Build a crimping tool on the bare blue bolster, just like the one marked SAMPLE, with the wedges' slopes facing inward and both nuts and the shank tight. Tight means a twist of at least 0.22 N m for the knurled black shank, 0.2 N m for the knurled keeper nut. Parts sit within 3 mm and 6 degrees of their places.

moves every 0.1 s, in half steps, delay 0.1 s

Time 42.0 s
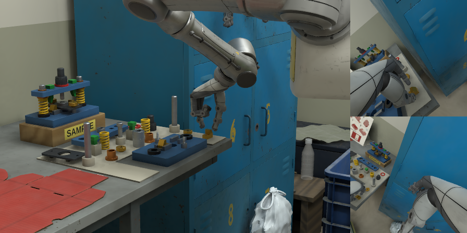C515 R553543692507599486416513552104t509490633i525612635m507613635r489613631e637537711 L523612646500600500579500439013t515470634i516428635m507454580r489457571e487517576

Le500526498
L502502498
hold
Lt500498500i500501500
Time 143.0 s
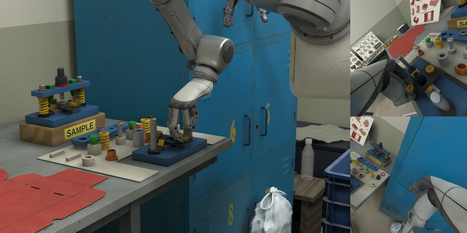C515 R553543692507599486416513552104t509490633i525612635m507613635r489613631e638537711 L505608609501600500580500560017t516466634i526433635m507432635r488453560e489500575

L502496498500516502500t500501500m500499500
Lt500501500
L502498498500476500500i500499500m500499500
L502498498500434500500t500501500i500499500m500499500
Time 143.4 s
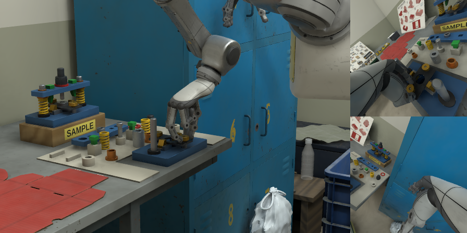C515 R553543692507599486416513552104t509490633i525612635m507613635r489613631e637537711 L505608609500600500583500556021t515469634i526432635m507431636r488453560e489499575

L502500498500402500500t499504500i500495500m500495500
L502500498500392500500t499505500i500492500r500502505
L500500498500392500500i500494500m500496500r500501505
L502498498500392500500r500501506
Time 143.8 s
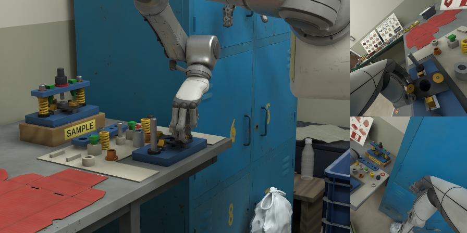C515 R553543692507599486416513552104t509490633i525612635m507613635r489613631e637537711 L505608609500600500526500596031t515473634i526425636m507426636r488454563e485508573

L502498498502392500500r501501505
L500500498502394500500i500501500r501501505
L500500498502392498500r500502504
L501500496502392498500r500501502
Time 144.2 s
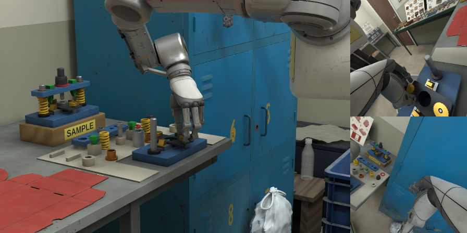C515 R553543692507599486416513552104t509490633i525612635m507613635r489613631e638537711 L505608609499600499449500586033t515474634i526425635m507425636r489456570e478517563

L501498496502392500500
L502498498502392500500
L502498498502392500500
L499498496502392500500e474496399
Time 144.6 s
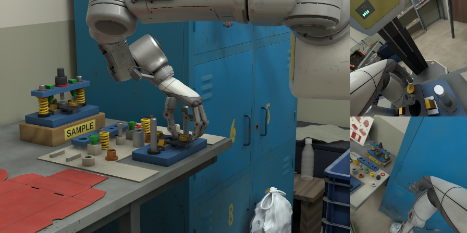C515 R553543692507599486416513552104t509490633i525612635m507613635r489613631e638538711 L505608609499600499401499512032t515474634i526425635m507425636r489456571e468523540

L499498496504392499500
L501498496504392499500
L503498497504392499500
L504498499504390499500
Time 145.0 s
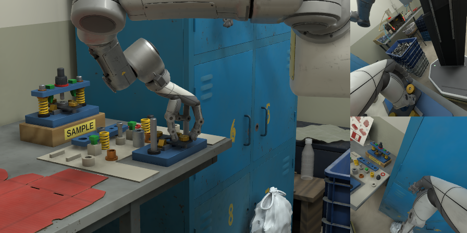C515 R553543692507599486416513552104t509490633i525612635m507613635r489613631e638537711 L505608608500600498423499436032t515474634i526425635m507425636r489456571e465516524

L506498501504392499500
L508496500504394499500e550340616
L506494501504392499500e564368633
L498494498502390502500e550436597
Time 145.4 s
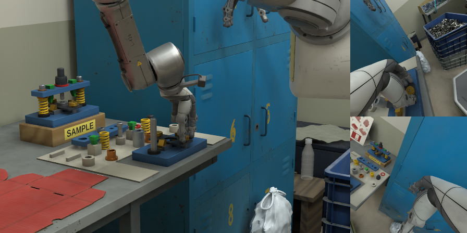C515 R553543692507599486416514552104t509490633i525612635m507613635r489613631e638538711 L506608610502600500483500402033t515474634i526425635m507425635r489456571e469494535

L492498492499390504500e521498557
L493500489499392506500e496550530
L497500488497394507500e484580518
L502502489497392505500e487596525
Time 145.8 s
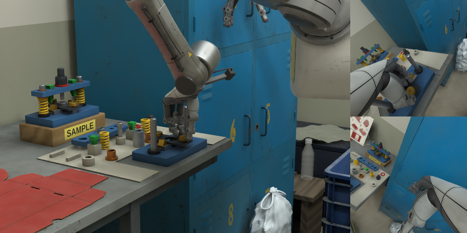C515 R553543692507599486416513552104t509490633i525612635m507613635r489613631e637537711 L504607609502600501568500427033t514474634i526425635m507425635r489456571e473495548

L505500493497416505500e502570536
L507498496497460505500
hold
hold
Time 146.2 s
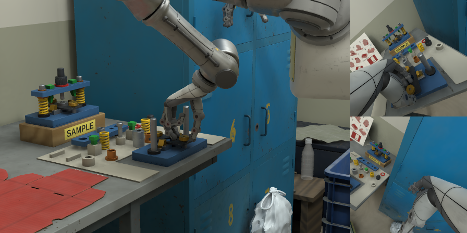C515 R553543692507599486416513552104t509490633i525612635m507613635r489613631e638537711 L505608609501600500591499458033t515474634i526425635m507425635r489456571e473504552

L501498496
hold
Lt500498500i500502500m500502500
Lt501494500i500505500m500505500
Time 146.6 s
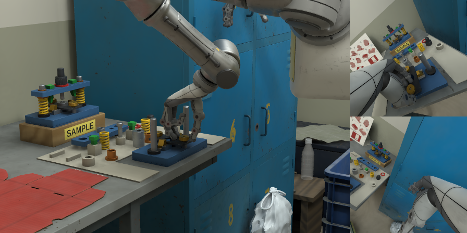C515 R553543692507599486416513552104t509490633i525612635m507613635r489613631e638537711 L505608608500600500590500457033t515474634i526425635m507425636r489456571e474504553

Li500505500m500505500
Lt501495500i500506500m500506500
Lt501496500i500506500m500506500
Lt500501500i500506500m500506500
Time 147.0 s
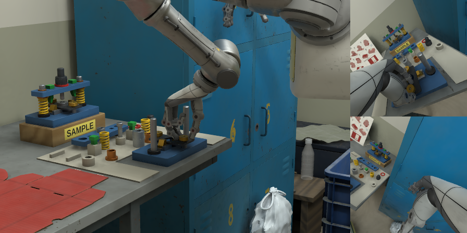C515 R553543692507599486416513552104t509490633i525612635m507613635r489613631e638537711 L505608608500600500590500457021t515469635i526432636m507431636r489456571e474504553

Lt500498499i499501499m500502499
Lt501485496i498506498m499506497r500500499
Lt503473491i498511496m499511494r500500497
Lt504466486i498515494m499515492
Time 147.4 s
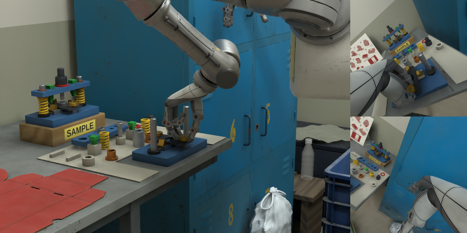C515 R553543692507599486416513552104t509490633i525612635m507613635r489613631e638537711 L505608608500600500590500457018t516468634i525434635m507433636r489456570e474504553

L502498498500508500500t503468487r500500497
L500498498500544500500t502475492i498512496m500513495r500500497
L500498498502584500500t502478493i498510497m500512496r500500497e480474437
L500498498502604500500t502475491i497511497m500512495r500500497
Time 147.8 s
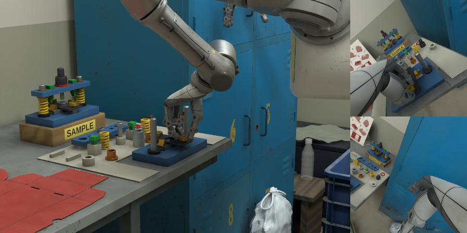C515 R553543692507599486416513552104t509490633i525612635m507613635r489613631e638537711 L505608609500600500573500431017t516467634i526435635m507434635r489456566e471501547

L500498498500610498500t503472489i497512496m499513494r500499497e482472420
L502498500500610498500t503469487i497513495m499515493r500499497
L502498500502608498500t503467487i498514495e488494439
L500496498502608498500t503467487r500499498
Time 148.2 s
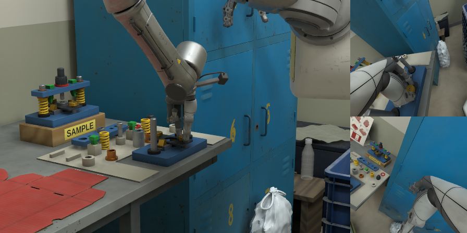C515 R553543692507599486416513552104t509490633i525612635m507613635r489613631e638538711 L505608609499600499510499401016t516467634i525436635m507434635r489455562e469497535

L500496498502608498500t503467486
L500498498502608498500t503467486r500499499
L500498498500608498500t503467486r500499499
L500498500500608500500t503468487
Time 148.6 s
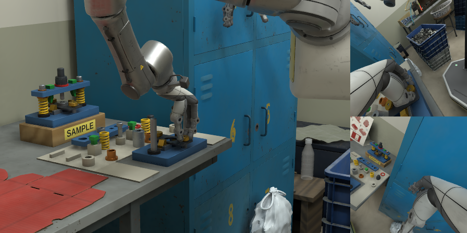C515 R553543692507599486416513552104t509490633i525612635m507613635r489613631e638538711 L505608608500600500435500424016t516466634i526436635m507434635r489454561e467501528

L502498500500608500500t503468487m499516493
L502498500500608498500t503468487i497514494
L502498502498608498500t503468487
L502498502498608500500t503468487m498516492
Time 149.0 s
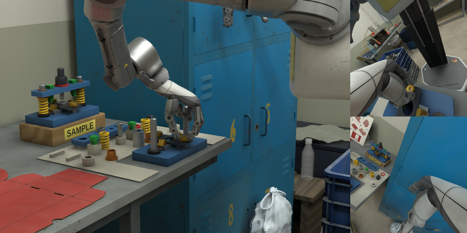C515 R553543692507599486416513553104t509490633i525612635m507613635r489613631e638538711 L505608608501600500400500504016t516466634i526435635m508433636r489454560e470507545

L502498502500608502500t503468487
L504496499500608502500t503468487
L504496501498608502500t503469487
L504498501498606502500t503468487e554486586
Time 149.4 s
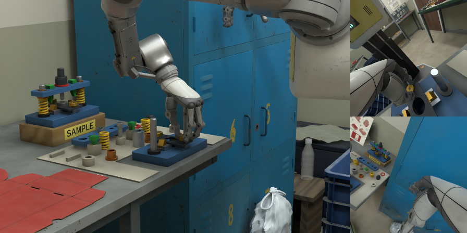C515 R553543692507599486416513552104t509490633i525612635m507613635r489613631e638537711 L504608608500600501434500575016t516466634i526435635m506434635r489454560e479507563

L504496499498600500500t503468487
L504496499498584500500t502468487
L504496499498570502500t502468487
L505496497500564502500t502468487e525490529
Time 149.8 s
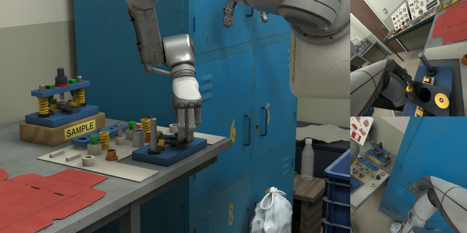C515 R553543692507599486416514552104t509490633i525612635m507613635r489613631e638537711 L504608609500600500491500600016t516466634i526435635m506434635r489454560e487503574

L505496497500562500500t502468487e514500517
L505496497500562500500t502468487m500515493e503508505
L503496497500562502500t502468487e503506505
L503496497500562502500t502468487e500506502
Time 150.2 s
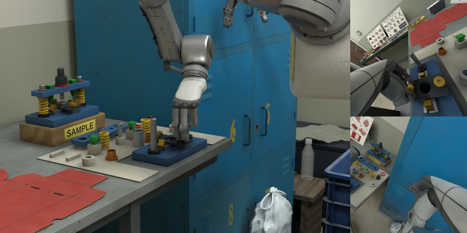C515 R553543692507599486416513552104t509490633i525612635m507613635r489613631e638537711 L505608608501600500536500593016t516466634i526433635m506436635r489454560e488503575

L500496498500562502500t502469487i497517494m500512494
L500498500500562500500t501469487
L500498500500558500500t501469487i497518493m500510495
L500496498500542502500t501470487
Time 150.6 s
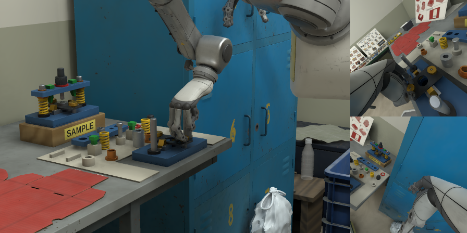C515 R553543692507599486416513552104t509490633i525612635m507613635r489613631e638537711 L505608608501600500570500572014t516465634i526433636m505437634r489454560e489501576

L500496498500522502500t501470488m501511495
L498496498500510500500t501470488
L498496498500506500500t501470488
Lt500470487
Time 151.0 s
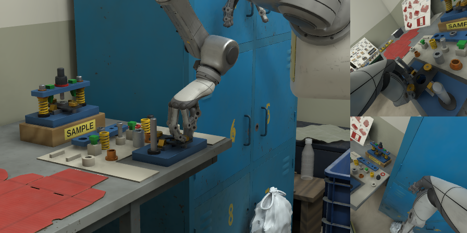C515 R553543692507599486416513552104t509490633i525612635m507613635r489613631e638537711 L505608608500600500580500560014t516465634i526433635m506437635r489454560e490498576

Lt500470487
Lt500470487
Lt500470488
Lt500470488
Lt500470488
Lt500477491i497514495m500508496
Lt500492498i499505499m500503499
Lt500501500i500499500m500499500
L500496500500502500500
L500498500i500499500m500499500
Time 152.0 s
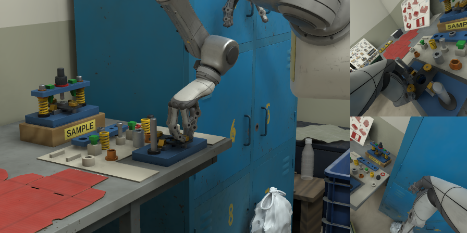C515 R553543692507599486416513552104t509490633i525612635m507613635r489613631e638537711 L505608608500600500580500560018t516468634i526432636m505435635r489454560e490498576

Lt500500499i500499500m500499500
Lt500502500i500497500m500497500
Lt499505500i500494500m501492500r500501503
Lt499507500m502489500r500502506
L502498498t499504500i499496500r500503507
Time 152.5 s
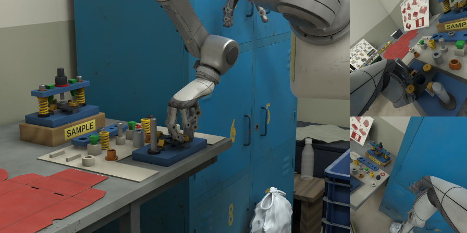C515 R553543692507599486416513552104t509490633i525612635m507613635r489613631e638537711 L505608609500600499581500559027t515472634i526427636m506429635r489454562e490498576

Lt500501500m501497500r500502507
Lm500501500
Lr500500503
hold
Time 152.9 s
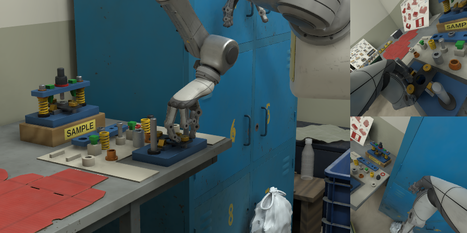C515 R553543692507599486416513552104t509490633i525612635m507613635r489613631e638537711 L505608608500600500581500559033t515474634i525425636m507425635r489457570e490498576

hold
L496478501500484500500
L491460504500464500500t500502500i500498500m500498500r500500501
L483462508500440500500t499504500i500496500m500496500
L476476513500420500500
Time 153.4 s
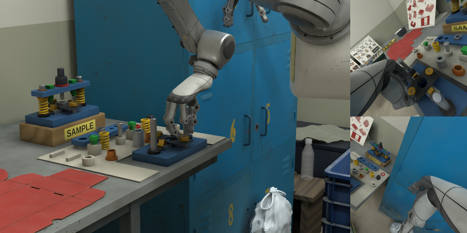C515 R553543692507599486416513552104t509490633i525612635m507613635r489613631e638537711 L503602609500600500569500573035t514475634i525423636m507424635r489457571e488497574

L473486516500408500500
L473492516500406500500
L472496514500406500500
L472498514500406500500
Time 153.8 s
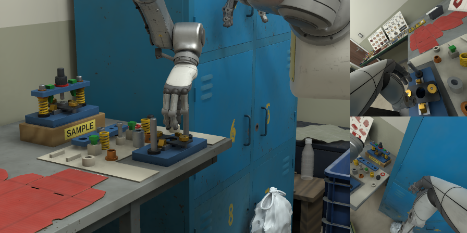C515 R553543692507599486416513552104t509490633i525612635m507613635r489613631e638537711 L497600613500600499508501600041t514478634i525421636m507421635r489457572e484506571

L472500514502406500500
L472500514502408502500
L472498514502408502500
L474498514502406500500
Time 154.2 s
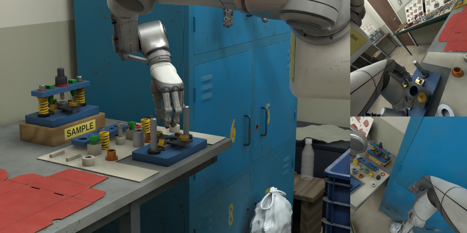C515 R553543692507599486416513552104t509490633i525612635m507613635r489613631e638537711 L492600617500600499448500586041t514478634i525421636m507421635r489457572e480513566

L472498514502406500500
L472498514502408500500
L474498514502408500500
L474498514502406500500e473504434
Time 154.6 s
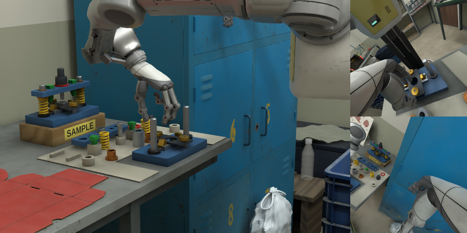C515 R553543692507599486416513552104t509490633i525612635m507613635r489613631e638537711 L486599621500600499405500532041t514478634i525421636m507421635r489457572e474519555

L472498514502406502500
L472498514502406502500
L474502514504408499500
L476508513504412499500
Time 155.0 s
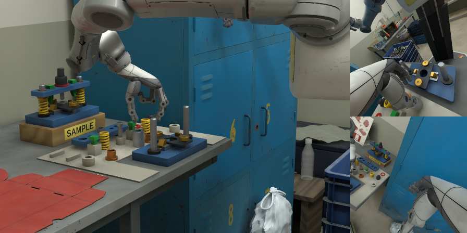C515 R553543692507599486416513552104t509490633i525612635m507613635r489613631e638538711 L479599624500600498407499463041t514478634i525421636m507421635r489457572e468518541

L482518510502428502500
L489522507502450502500
L495516503504474501500
hold
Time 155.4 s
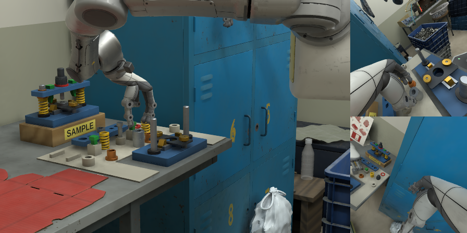C515 R553543692507599486416513552104t509490633i525612635m507613635r489613631e638538711 L475603627501600499439499421041t514478634i525421636m507421635r489457572e466517533

hold
hold
L504498499500500500500
hold
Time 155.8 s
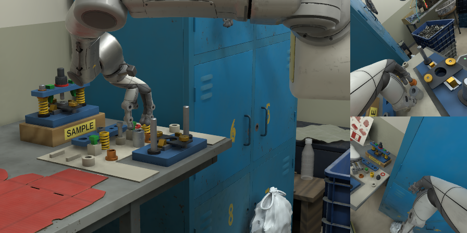C515 R553543692507599486416513552104t509490633i525612635m507613635r489613631e638538711 L475604627500600500442500419041t514478634i525421636m507421635r489457572e466518532

L502498498
hold
hold
hold
L502512498
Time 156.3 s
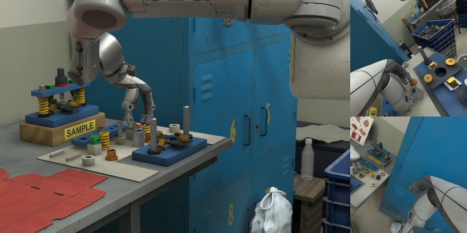C515 R553543692507599486416513552104t509490633i525612635m507613635r489613631e638538711 L475604627500600500442500419041t514478634i525421636m507421635r489457572e466518532

L501524496
L499526496
L500520498t500498500i500503500m500501500
L502512500t501494500i500506500m500505500
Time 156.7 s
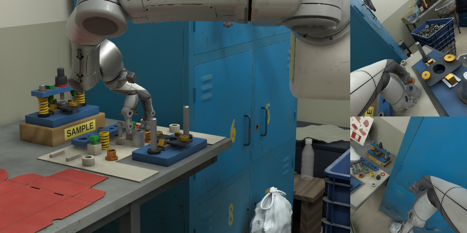C515 R553543692507599486416513552104t509490633i525612635m507613635r489613631e638538711 L474609627501600500442500419041t514478634i525421636m507421635r489457572e466522532

Lt501495500i500506500
Lt501496500i500506499m500505500
Lt501497500i500506499m500505500
Lt500497500i500505500m500505500
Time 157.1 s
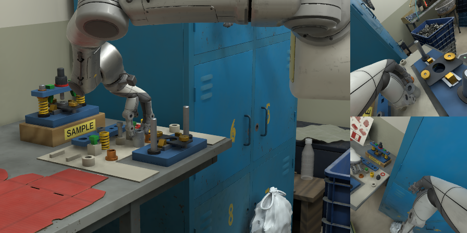C515 R553543692507599486416513552104t509490633i525612635m507613635r489613631e638538711 L474610627500600500442500419029t515473634i525428635m507426635r489457572e466522532

Lt500501500i500499500m500505500
Lm500505500
Lt500497500i500502500m500501500
Lt501491498i500506499m500502498r500499498
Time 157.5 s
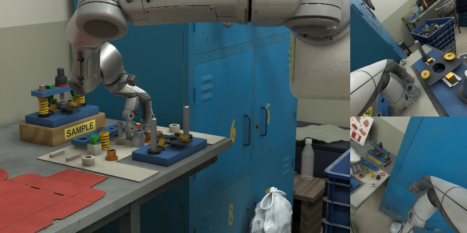C515 R553543692507599486416513552104t509490633i525612635m507613635r489613631e638538711 L474610627500600500442500419027t515473634i526429635m507431636r489457572e466522532

Lt501491498m500502498r500500497
L503492497t500493499i499504499r500500497
L503482497t500492499i499504499m500503499r500500497
L502464498t500491498i499505499m500504499r500500497
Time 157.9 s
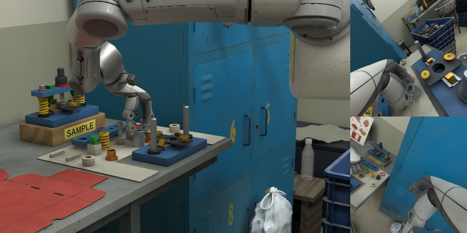C515 R553543692507599486416513552104t509490633i525612635m507613635r489613631e638538711 L475609627500600500442500419024t515471634i526430635m507431635r489457568e466521532

L505446495500496500500t501489497i499506498r500500497
L516428488500484500500t501488497i499507498m499505498r500500497
L531422481500468500500t501487497i499508498m499506498r500499497
L550430468500448500500t501487497r500499497
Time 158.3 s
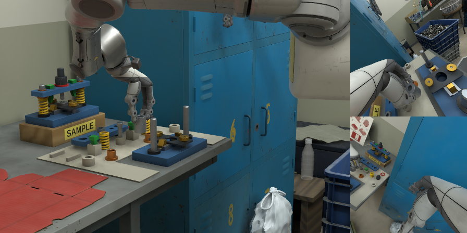C515 R553543692507599486416514552104t509490633i525612635m507613635r489613631e638538711 L478595625500600500452500412023t515470634i526430635m506432635r489456564e466507528

L567448461500432500500t501486497i499509498m500506498r500499497
L577470458500424500500t501486496r500499498
L573494459500426498500t501486496
L550522466500444500500t500486496r500498499e553432582
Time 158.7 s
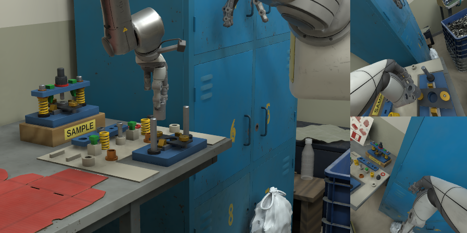C515 R553543692507599486416514552104t509490633i525612635m507613635r489613631e638538711 L493589617501600500504500400023t515470634i526431636m507432635r489455561e478473537

L526544478500466502500t500486496e511506551
L511552485498484500500t500486496e487542525
L505542493t500486496e482546510
L503522497500500502500t500486496
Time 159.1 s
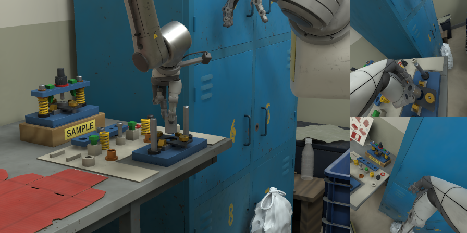C515 R553543692507599486416514552104t509490633i525612635m507613635r489613631e638537711 L496598614501600500520499402023t515470634i526431636m507432635r489453560e478475543

Lt500486496
Lt500486496
L502496500t500486496i498509497
Lt500486496
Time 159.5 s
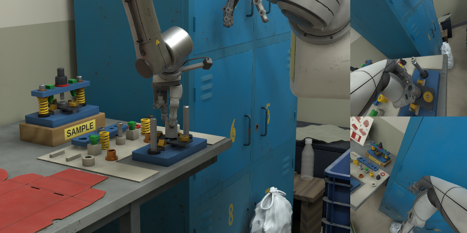C515 R553543692507599486416513552104t509490633i525612635m507613635r489613631e638538711 L496599614500600500520500402023t515470634i526431636m507432635r489453560e477479543

Lt500486496
Lt500486496
Lt500486497
Lt500486497m500505499
Lt500486497
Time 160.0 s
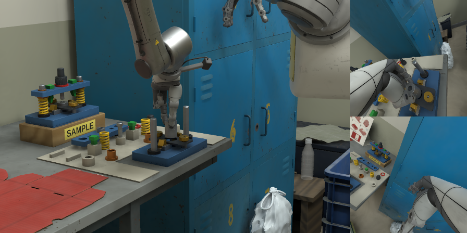C515 R553543692507599486416513552104t509490633i525612635m507613635r489613631e638537711 L496599614500600500520500402023t515471634i526431635m507432635r489453560e477479543

L502498498t500485496
L500506498502500498500t500485496
L500514498t500485496
L500520498t500485496
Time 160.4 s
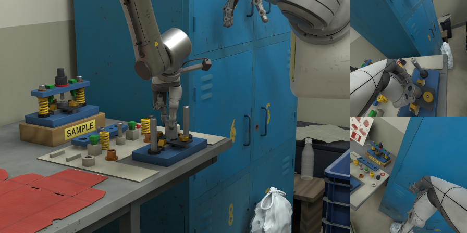C515 R553543692507599486416513552104t509490633i525612635m507613635r489613631e638537711 L496601614501600500520500402023t515471634i526431635m507432635r489453560e476481543

L502522498t500485496
L503524497t500486496
L503524497t500486496
L502514498t499486496
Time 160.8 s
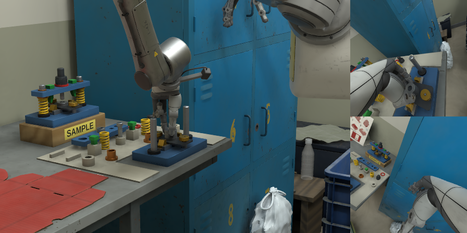C515 R553543692507599486416513552104t509490633i525612635m507613635r489613631e638537711 L496607614501600500520500402023t515471634i526431635m507432635r489453560e474487544

Lt499486496
Lt499486496
Lt499486496
L502498498t499489497i499507498m500503498
L502500498t500496499i500502499m500501499
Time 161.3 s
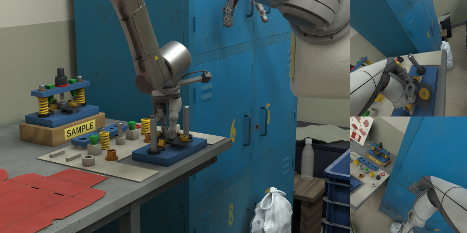C515 R553543692507599486416513552104t509490633i525612635m507613635r489613631e638537711 L496608614501600501520500402023t515471634i526431635m507432635r489453560e474488544

Lt500501500i500499500m500499500
hold
L500494498t500501500i500499500m500499500
L500476500i500499500m500498500
